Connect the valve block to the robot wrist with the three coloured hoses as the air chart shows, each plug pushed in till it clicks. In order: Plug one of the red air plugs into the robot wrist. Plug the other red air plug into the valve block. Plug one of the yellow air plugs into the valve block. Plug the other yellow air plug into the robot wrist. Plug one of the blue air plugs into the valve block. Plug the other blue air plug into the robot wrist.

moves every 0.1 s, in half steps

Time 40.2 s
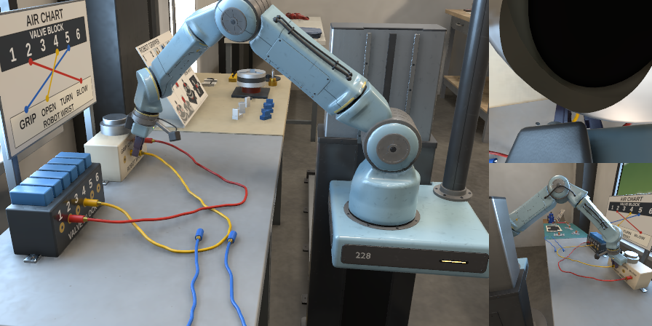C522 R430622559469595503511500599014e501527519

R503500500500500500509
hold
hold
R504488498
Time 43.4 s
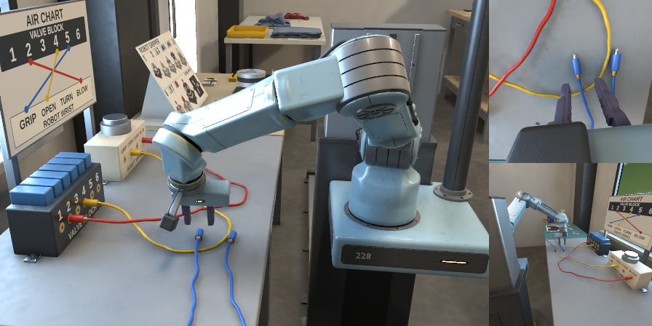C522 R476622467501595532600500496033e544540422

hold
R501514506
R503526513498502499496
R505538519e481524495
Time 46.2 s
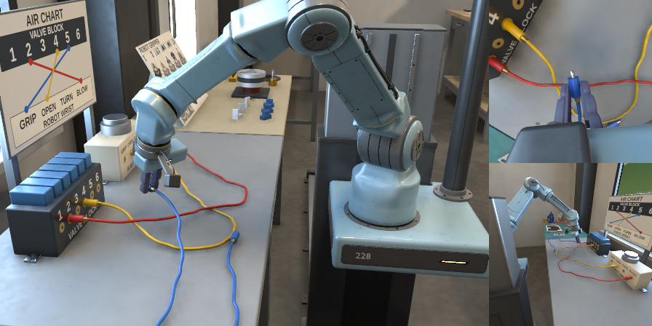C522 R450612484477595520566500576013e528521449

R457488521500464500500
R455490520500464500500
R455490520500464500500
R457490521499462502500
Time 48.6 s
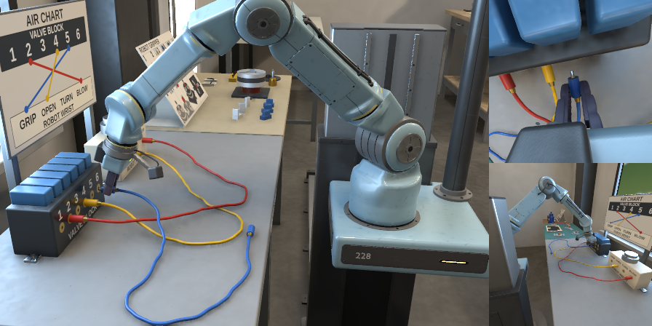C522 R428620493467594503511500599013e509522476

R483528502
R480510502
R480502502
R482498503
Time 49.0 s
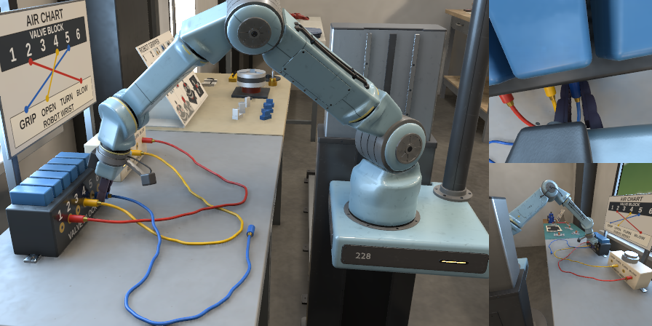C522 R425622494467594504511500599013e505526476

R485500503
R482500503
R479500503e491514495
R480500502
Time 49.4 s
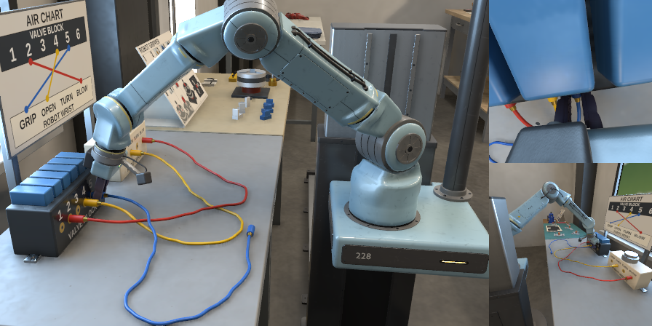C522 R423622494468595503511500599013e504528475

hold
hold
R494500501
R502500501
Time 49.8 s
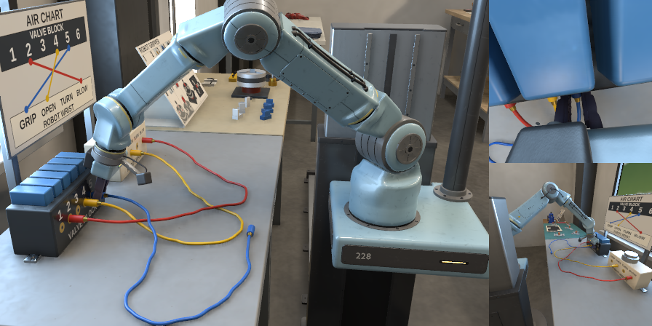C522 R423622494468595503511500599013e504528475

R503500500
hold
hold
R503500500500500500510
R503500500500500500509
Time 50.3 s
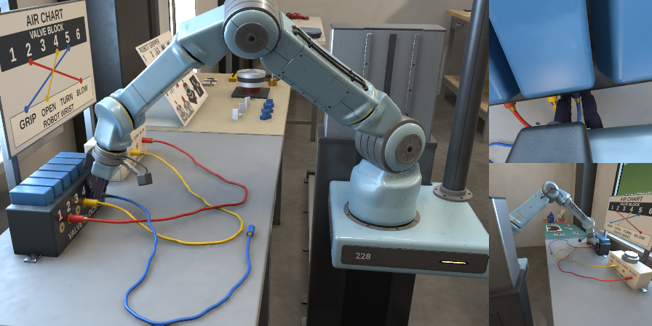C522 R423622494467594503511500599014e504527475

hold
hold
R506488499
R511468496
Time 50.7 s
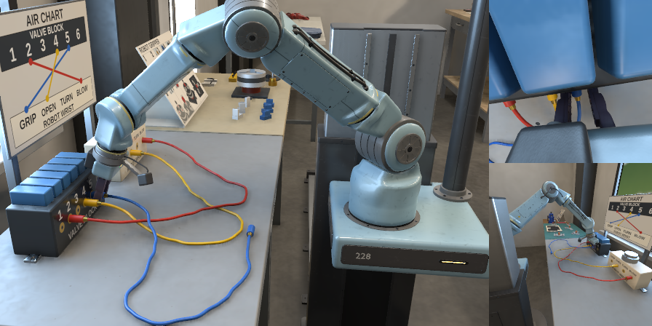C522 R423622494467594503511500599023e505527475

R525450492500504500500
R541446487500514500500
R555460483500524500500
R562484481500532500500
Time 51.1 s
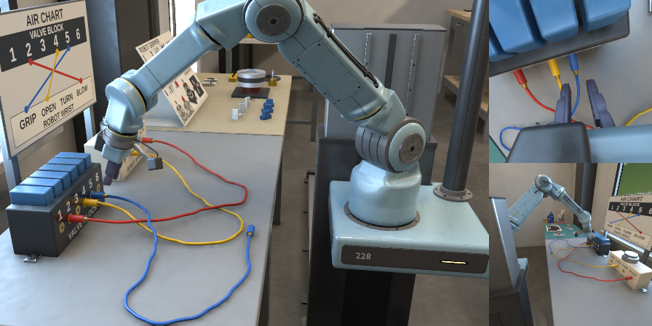C522 R432611492467594507520500598023e514519470

R564502482500538497503
R565506481500538497500
R563508480500538500500
R563506480500540500500
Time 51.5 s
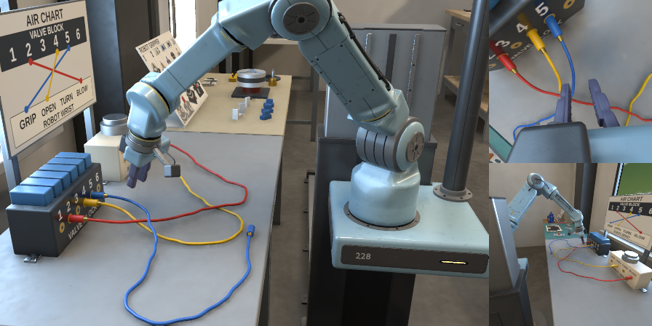C522 R445612488470594515546500589026e524517459

R565506481500540500500
R565508481501538498500
R565508481501538498503
R562506481500538500500
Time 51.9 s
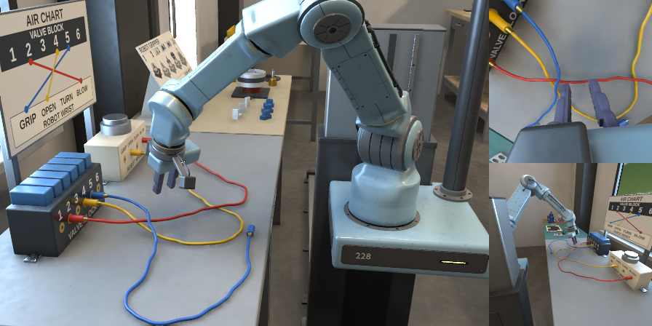C522 R458613485476594522568500574026e534519447

R563506480498538499503
R563506480498538499500
R563506480500538500500
R566506479500538500500e546524447
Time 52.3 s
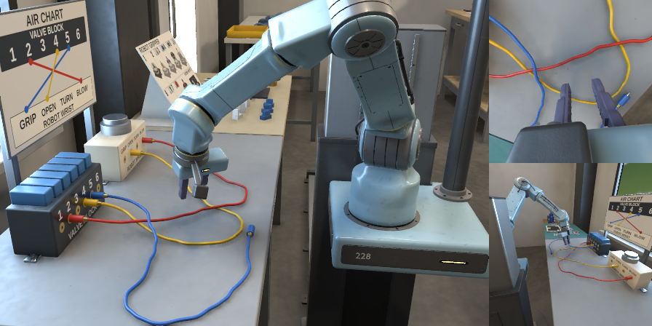C522 R474614480484595528588501548030e544522437

R566506479498538499500
R563508480498538499500
R563508480500538500503
R563506480501538498500
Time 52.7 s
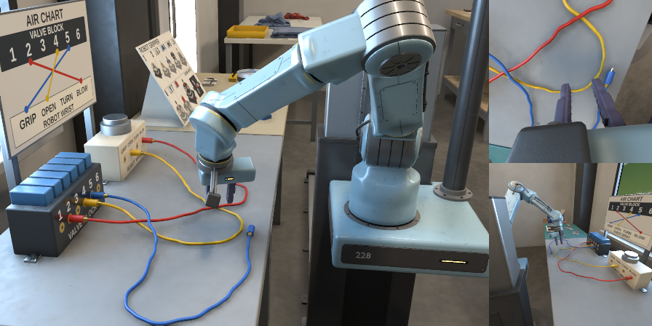C522 R488616476492595531598501521030e554527427

R565508481500538497504
R559512481498536499500
R547520484500532500500
R528528492500524500500
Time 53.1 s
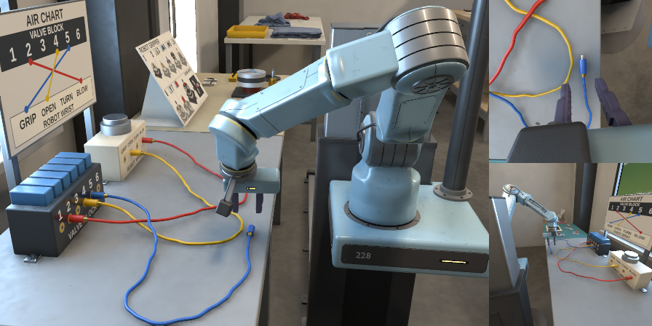C522 R500618473502595532600500494034e562532421

R510526498498514499500
R503514500
R501504498500502500500
hold
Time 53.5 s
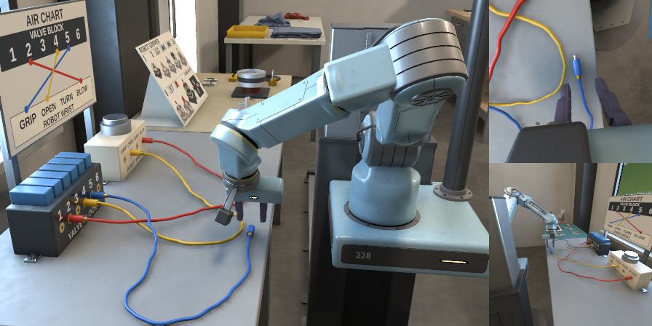C522 R502622472504595531599500488034e561534420

hold
hold
R502512507
R504526514500500500495
R506536518500502500500
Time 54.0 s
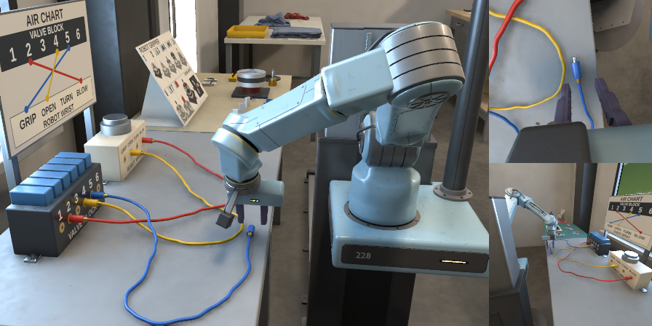C522 R502624473504595532599500488034e560536419

R508540519500502500493
R509536518
R507526511
hold
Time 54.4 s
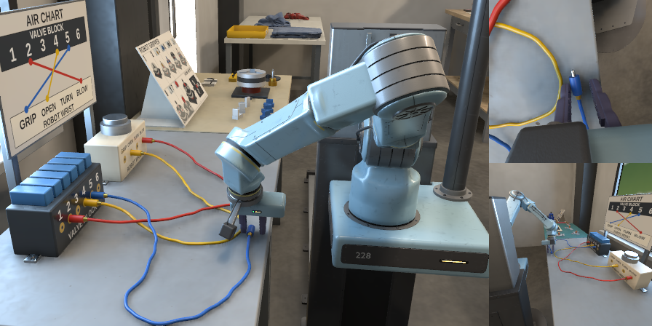C522 R504632477504595531599500486027e555539418

R502504501500500500473
R500502500
hold
R500502500
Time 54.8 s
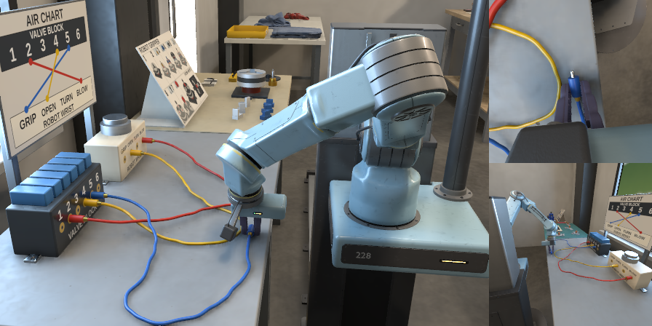C522 R504633477504595532599500486014e555539418

hold
hold
R496480502500492500500
R492458506500482500500
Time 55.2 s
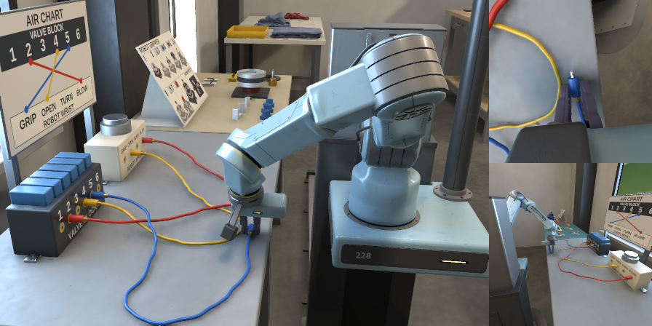C522 R504631477504595532599500489013e555538419

R486440517500474500500
R474434528500466500500
R460446542500462500500
R448464553500462500500
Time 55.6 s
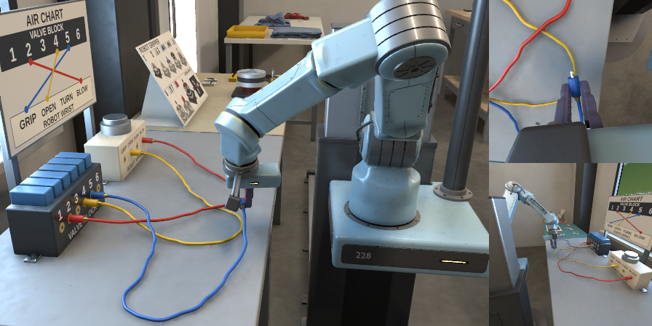C522 R498619483496595531599500513013e556525428

R440478560500462500500
R438486566502462501500
R437490567502462501500
R435490566500460500500
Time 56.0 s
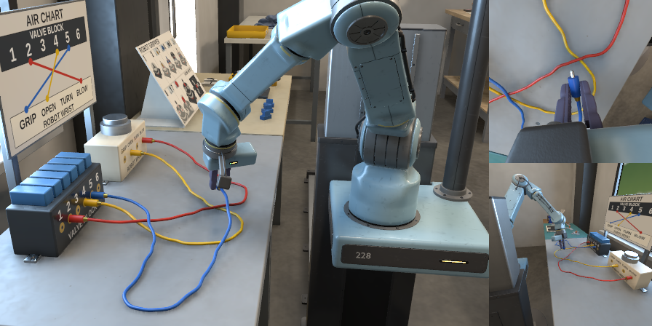C522 R486615495488595529593500537013e543516443

R438490566500460500500
R437488567502462501500
R437488567500462500500
R438490566500462500500
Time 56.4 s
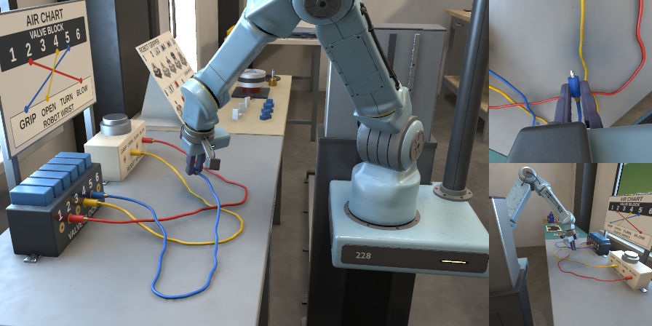C522 R472613509480595525578500563013e531510463

R438490566500462500500
R435490566500460500500e460498583
R435490566500460500500
R438490566500462500500
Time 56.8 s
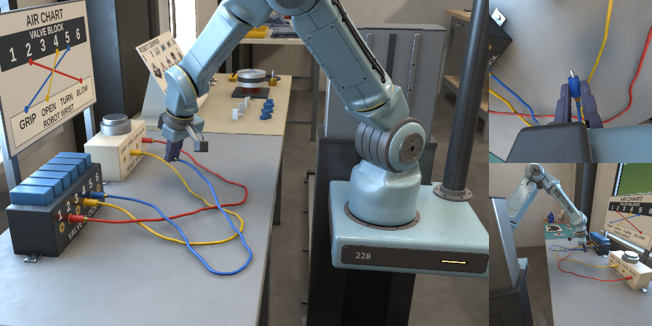C522 R456611524474595517553500585013e521510481

R438490566499462502500
R438490566499462502500
R439490564500462500500
R442490561500464500500
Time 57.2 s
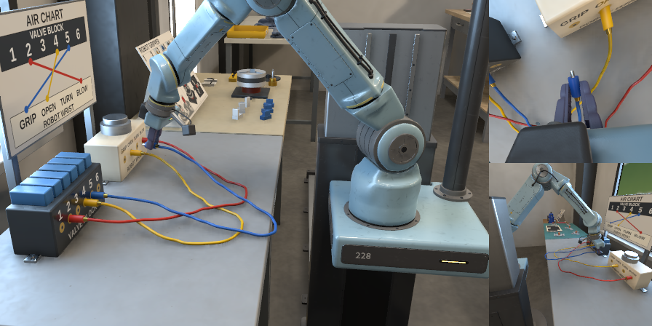C522 R443608538470595509527500596013e514512498

R455494548500472500500
R470496530500482500500
R484498513500490500500
R492498506500494500500
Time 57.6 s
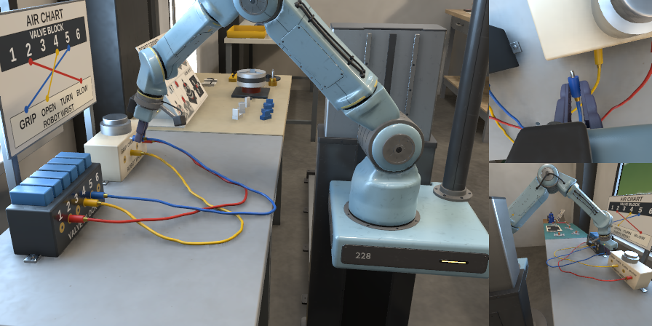C522 R435607546469595504512500599013e510516506

R497500503
hold
hold
hold
R500522500
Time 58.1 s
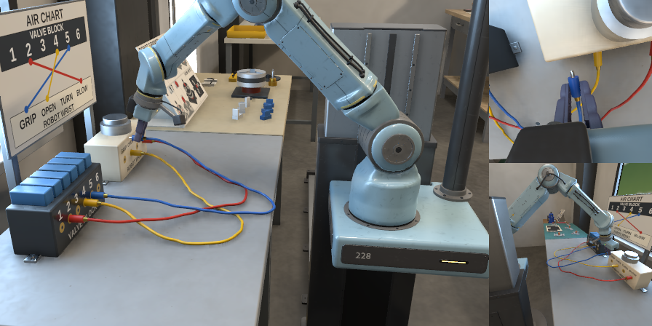C522 R435607546469595504511500599013e510516507

R498544499
R498560499
R498562499
R492548501
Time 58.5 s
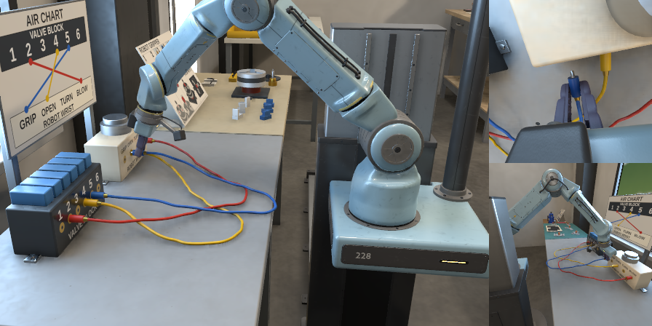C522 R434618546469595503511500599013e505521509

R482528503499498502500
R480510502
R482502503500500500500
R483498502
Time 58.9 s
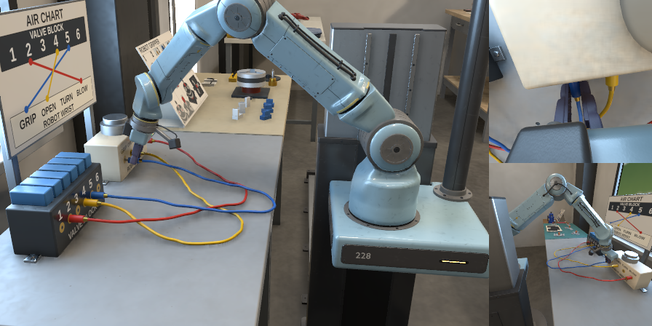C522 R431622546468595503510500599013e502524510

R483500502
R480500502
R477500502
hold
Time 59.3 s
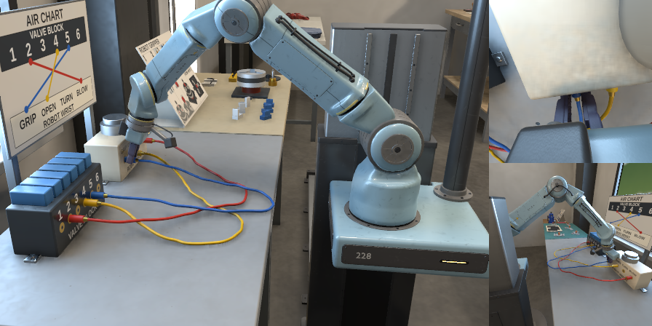C522 R429622546470595503511500599013e500526510

R486500501
hold
hold
R494500501
R500500500
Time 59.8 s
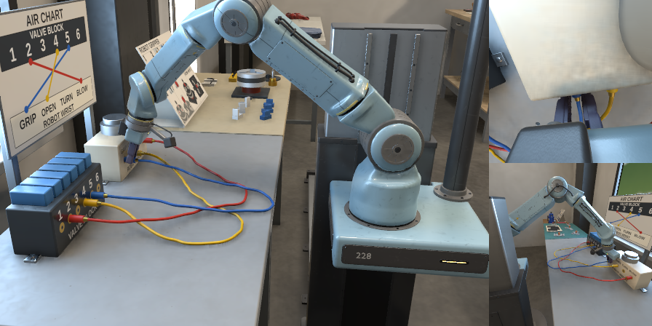C522 R429622546470595503511500599013e500526510

R503500500
hold
hold
R503500500500500500510
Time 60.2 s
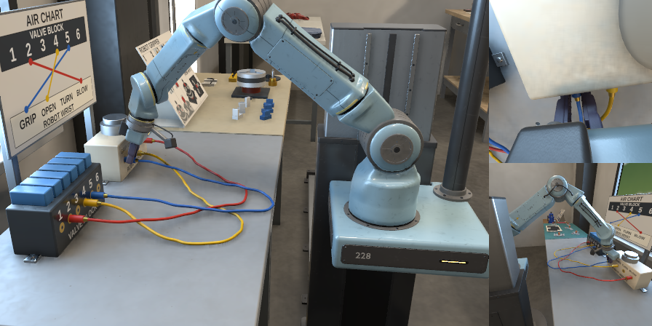C522 R429622546468595503510500599013e501526510

R503500500500500500509
hold
hold
R503488500
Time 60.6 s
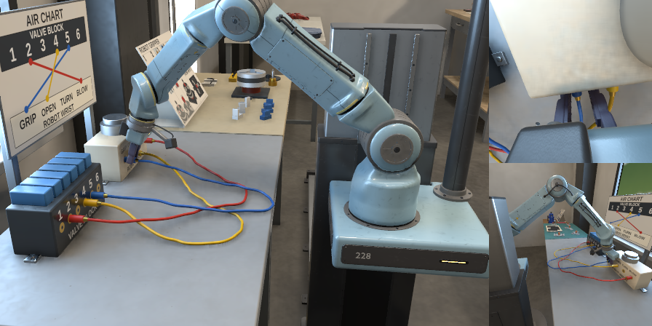C522 R429622546468595503510500599024e501526510

R509468495
R522444492500500500510
R535422492
R546410494500500500537
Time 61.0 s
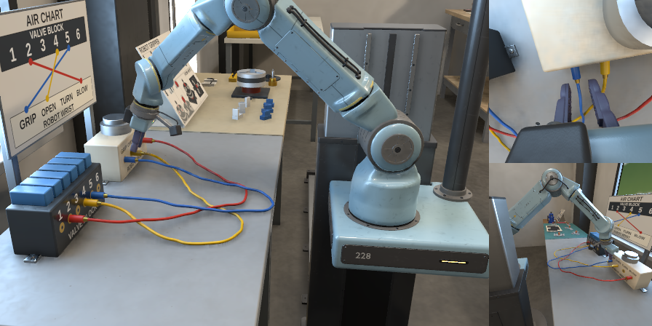C522 R432613545468595503510500599025e508518508

R555410493
R552424494500500500529
R541444495
R524466496
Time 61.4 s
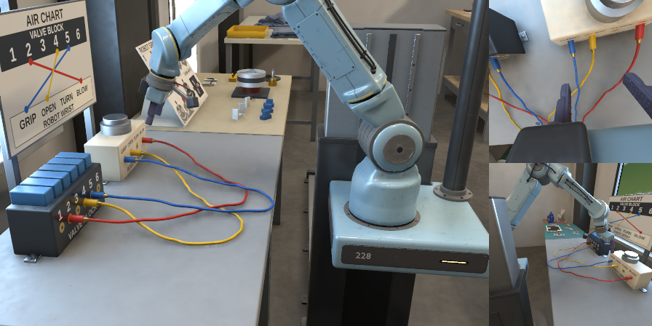C522 R444594544468595503510500599072e521507505

hold
hold
hold
hold
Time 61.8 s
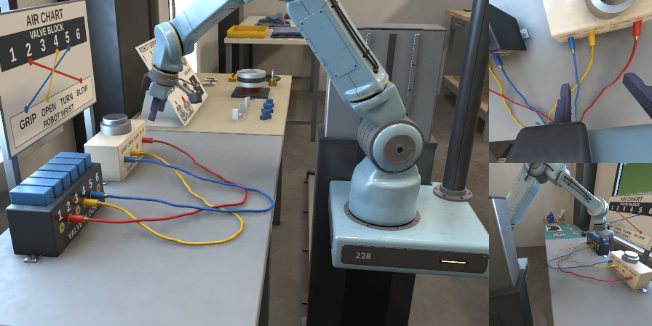C522 R445593544468595503510500599072e523506505

hold
R500500500
hold
hold
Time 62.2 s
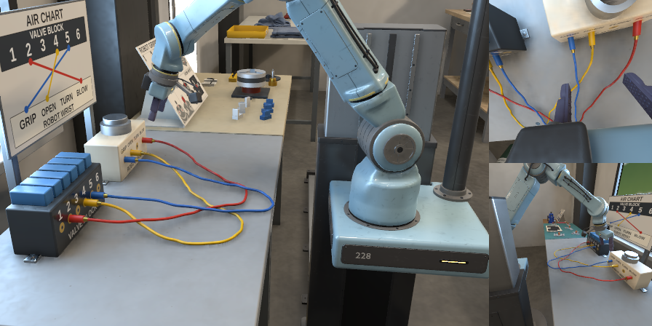C522 R445593544468595503510500599072e523506505

hold
hold
hold
hold
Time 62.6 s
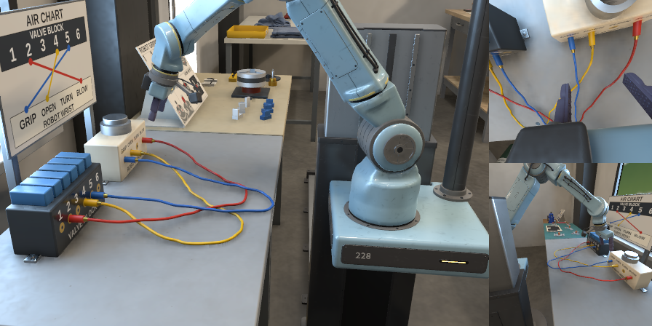C522 R445593544468595503510500599072e523506505

done
